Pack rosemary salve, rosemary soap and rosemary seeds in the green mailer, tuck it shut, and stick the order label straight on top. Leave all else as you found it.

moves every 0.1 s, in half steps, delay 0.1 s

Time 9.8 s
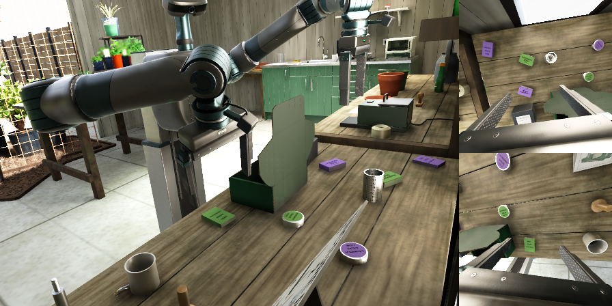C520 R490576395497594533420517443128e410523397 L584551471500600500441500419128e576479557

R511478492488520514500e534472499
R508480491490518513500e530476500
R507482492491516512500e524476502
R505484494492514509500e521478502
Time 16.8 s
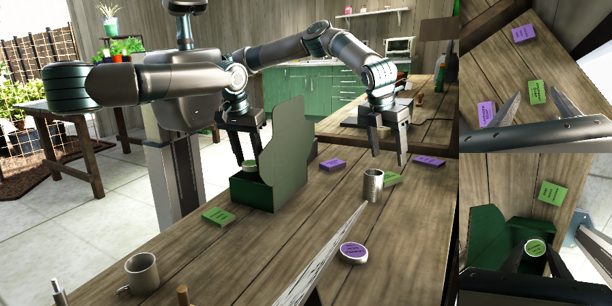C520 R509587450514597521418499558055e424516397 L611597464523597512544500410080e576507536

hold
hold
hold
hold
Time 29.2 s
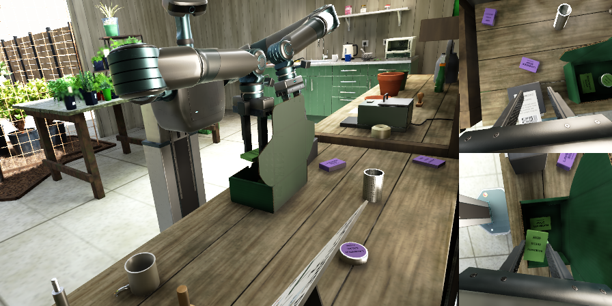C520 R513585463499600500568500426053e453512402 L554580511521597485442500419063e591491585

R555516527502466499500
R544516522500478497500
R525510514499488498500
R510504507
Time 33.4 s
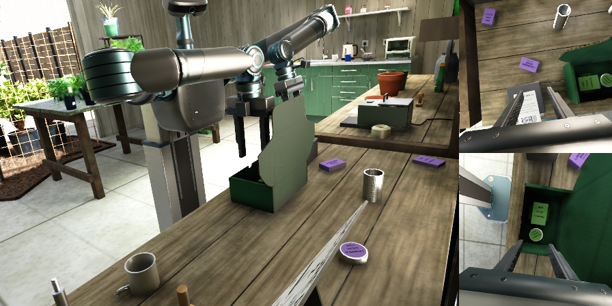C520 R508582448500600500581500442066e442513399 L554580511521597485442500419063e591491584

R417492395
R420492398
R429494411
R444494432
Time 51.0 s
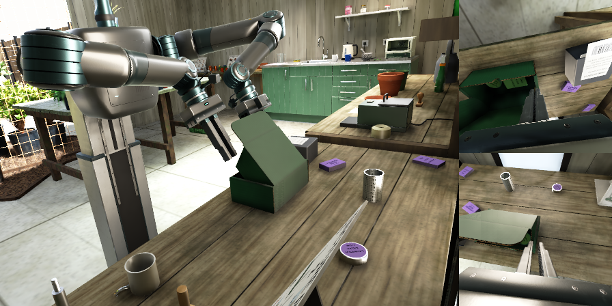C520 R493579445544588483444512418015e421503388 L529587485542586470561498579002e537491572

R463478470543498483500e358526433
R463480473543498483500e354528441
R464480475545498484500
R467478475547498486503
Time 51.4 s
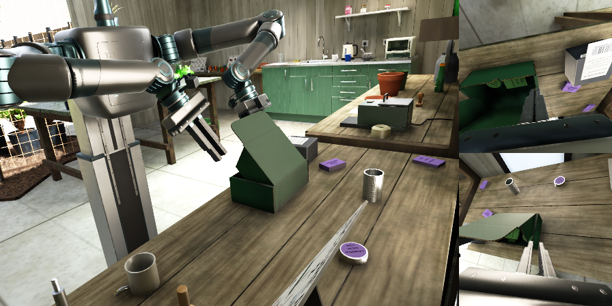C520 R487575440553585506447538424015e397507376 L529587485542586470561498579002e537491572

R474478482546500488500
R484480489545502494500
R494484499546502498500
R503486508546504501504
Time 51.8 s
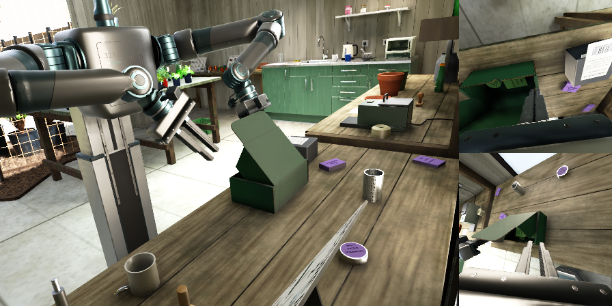C520 R483572437558577528450560438018e376511371 L529587485542586471561498580002e537491572

R508486511547504503500
R510486513545504504500
R510484510546504506500
R508484511546504506504
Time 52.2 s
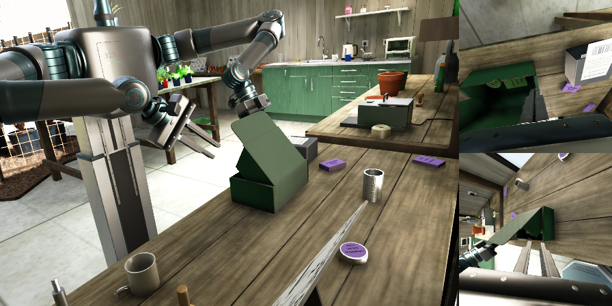C520 R484570439557568547447574458022e370514371 L529587485542586470561498580002e537491572

R508484511548504504500
R510482513547504503503
R510482513547504503500
R510482513545502504500
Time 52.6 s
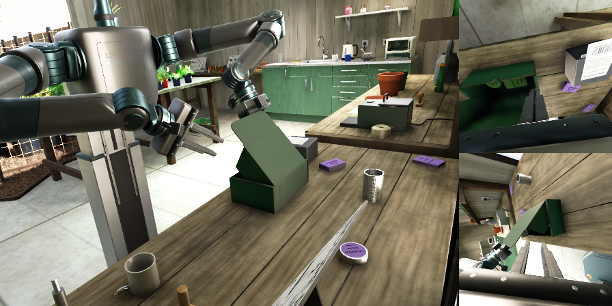C520 R486567440557554563444581481029e367521371 L529587485542586471561498580002e537491572

R508484511546502506500
R510482510546504506504
R509482508546504506500
R510482507545504504503
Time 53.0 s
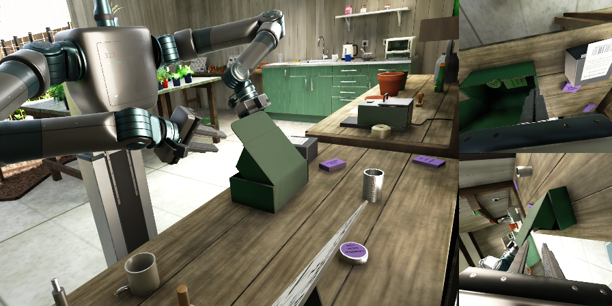C520 R488565442556537574441581505033e367532373 L529587485542586471561498580002e537491572

R510482507547504503500
R510482507548504504500
R509482506545504504500
R509482506542504503500
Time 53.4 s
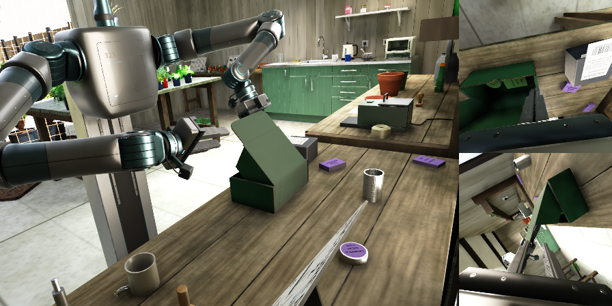C520 R490562443557516580439574528036e367542377 L529587485542586471561498580002e537491572

R515484517535502504500
R523488528527502503503
R531492542
R536496548
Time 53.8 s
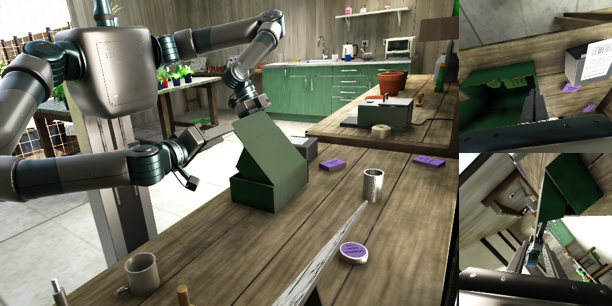C520 R493559446558501581438566543039e368551380 L529587485542586471561498580002e537491572

R535498551
R532498551
R523498538
hold
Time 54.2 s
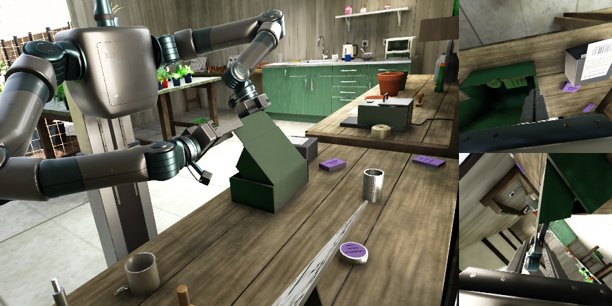C520 R499559454558500581438565544039e375554383 L529587485542586471561498580002e537491572

hold
hold
R498500501500500500461
hold
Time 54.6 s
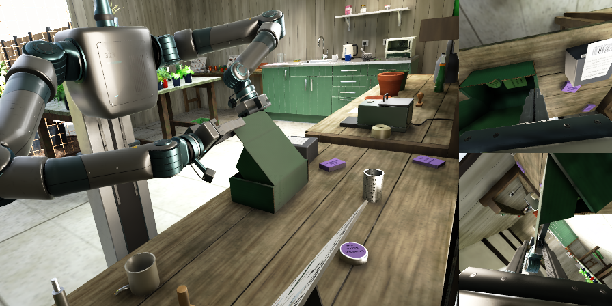C520 R500559455558500581439565544039e377554383 L529587485542586471561498580002e537491572

hold
hold
hold
hold
L498498501500500500500
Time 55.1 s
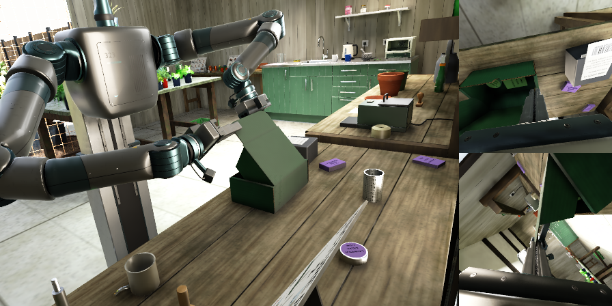C520 R500559455559500581439566544002e377554383 L529587485542586470561498580002e537491572

hold
R498498501
hold
L498498501500500500513
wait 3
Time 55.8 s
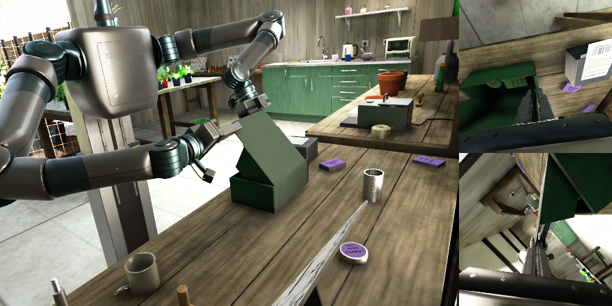C520 R500559455559500581439565545002e377554383 L529587485542586470561498580015e537492572

L495494504
L486476511503500500500
L479458518504502502500
L482454523505508504500
L490462527506516505500e492462536
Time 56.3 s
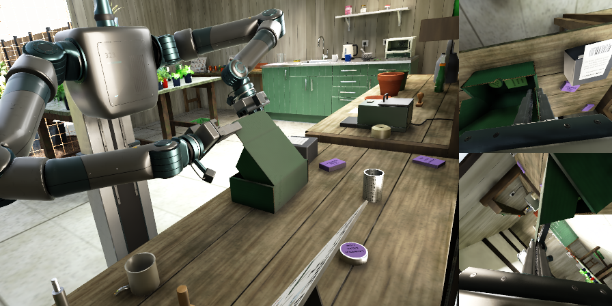C520 R500559455559500581439565544002e377554383 L527584486541586471561497579015e537489573

L503472530509528506500e492462556
L508480534513536508503e490462564
L513482538514542509500e489478573
R497500502499500498500 L516482538516544511500e490496574
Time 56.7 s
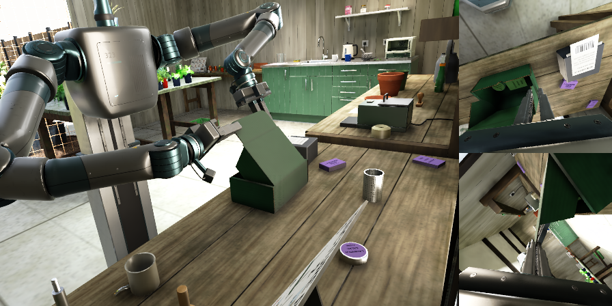C520 R500559455559500581439566544002e377554383 L527579491534589470572496570017e536483582

R492506506493500490500 L517482540516544511500e490500570
R487512510486500481500 L515482541516544511500
R484518512480500473500 L514482539514544509500
R482522513475500466500 L514482539514544509500
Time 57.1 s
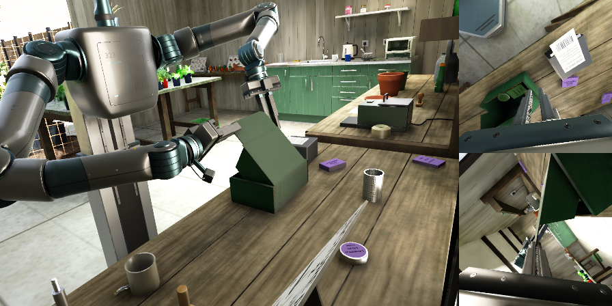C520 R499560456559500581442570542002e376556384 L530576498521594472588495548018e534481594

R482526513473500463500 L515482541516546508500
R482526513471500461500 L516482538516546508512
R484528512471500461500 L512484526517546510500
R486526511473500463500 L508486507516544511524e504488475
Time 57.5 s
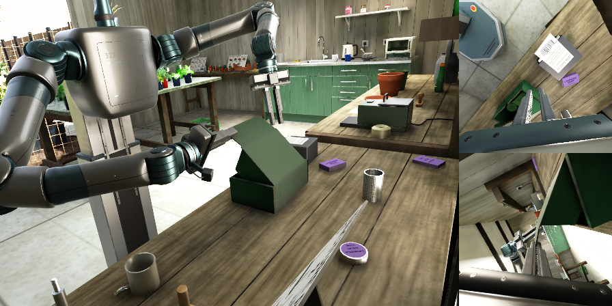C520 R496565458559500581461588528002e373563387 L533573506507597477598497519030e532480602

R487526510471500461500 L504488485516544511500
R489526508471500461500 L499490468516544508519
R492524506471500461500 L499492461516544508500
R494524505471502461500 L496492458516544508520
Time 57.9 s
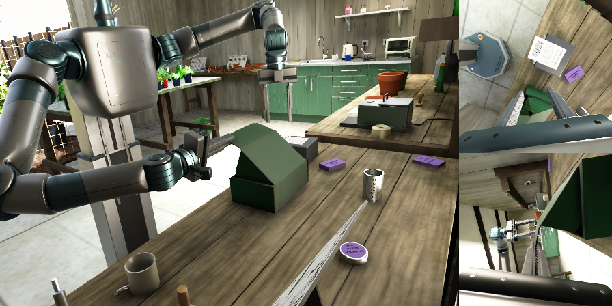C520 R494569460558500581480597515002e371567390 L534571504497599485600502496069e533478595

R497522502471502461500 L497492460514544509500
R497522502471502461500 L497492460514544509519
R498522501471500461500 L497492460514544509500
R498522501471500461500 L498492457514544509515
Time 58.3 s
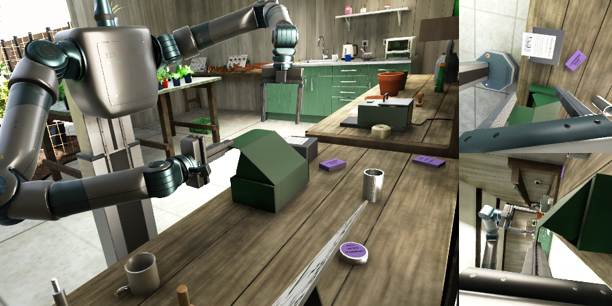C520 R494573460559500581502600499002e370572394 L534570497489599496595509470108e535478581

R500522500471500461500 L494492455514542509500
R502520499471502461500 L486496448513536508505e494506398
R503520498471502461500 L468502429511526504500e488504390
R505518496471502461500 L449512411507518502500e483508383
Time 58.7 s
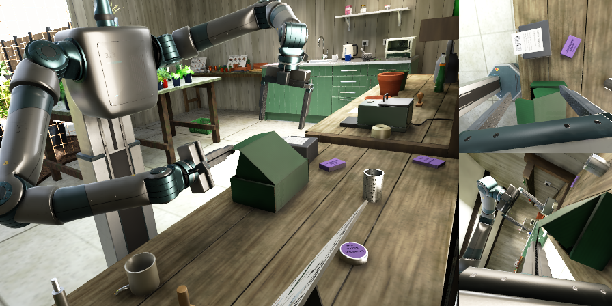C520 R494577460558500581525595482002e369577398 L534569489484598508584518448128e535479565

R506518495471500461500 L434516397
R508516494473500463500 L431522397
R508514494473500463500 L440530412
R509514496473500463500 L455538436499500498497
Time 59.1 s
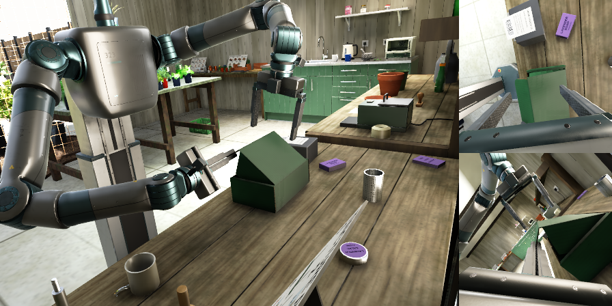C520 R495581459559500581546583467002e370581401 L524572472483598513579521442128e532481545

R508512497476502468500 L473546463
R506508498482502476500 L485550483497500500495
R504504499489502486500 L495552496
L497548500
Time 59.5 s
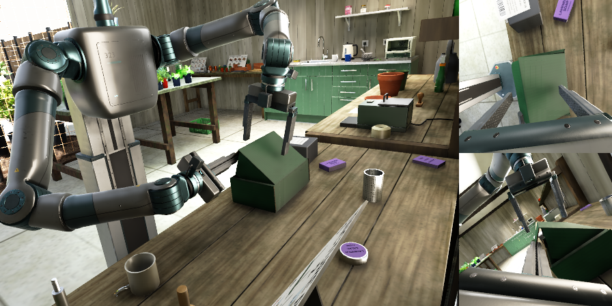C520 R496583458559500581560567457002e371583405 L518579463484598513579521442123e529486536

L498532501
hold
hold
hold
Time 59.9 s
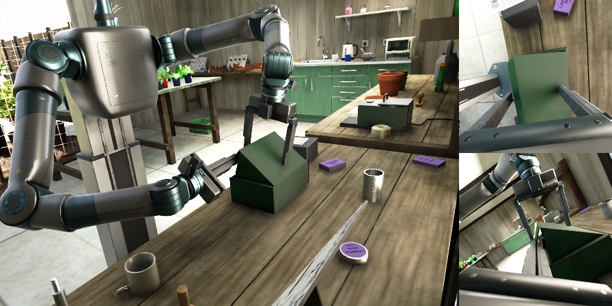C520 R497584457559500580561565455002e372584405 L518586462484598512579520442123e530490535

hold
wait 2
R499496506
hold
hold
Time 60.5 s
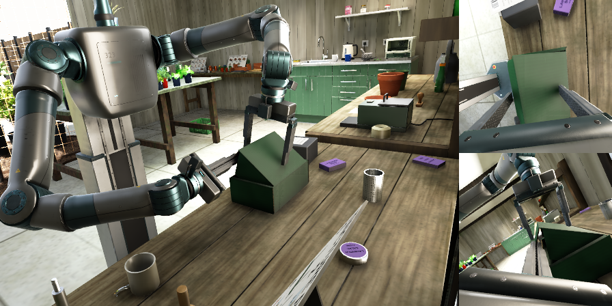C520 R497583457560500580561565455002e371584405 L518586463484598512579520442123e530490535

hold
R500496503499498498512
hold
hold
hold
